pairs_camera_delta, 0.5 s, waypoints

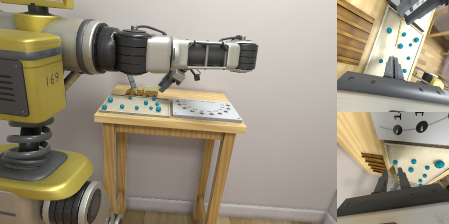R -28 -109 1024, -61 60 51, 9 69 -71, 28. L -149 -113 1012, 32 94 6, 16 0 -99, 2. Base. Camera 358, 9 -92 -38

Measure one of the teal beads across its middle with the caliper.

R: position x=+59 y=+6 z=+16 rotation rx=-18.2 ry=+0.0 rz=+1.7 grip=-8 | L: position x=+50 y=+4 z=+17 rotation rx=+18.4 ry=+4.0 rz=+4.5 grip=-2 | base forward=+0 left=+0 turn_left=+0.0
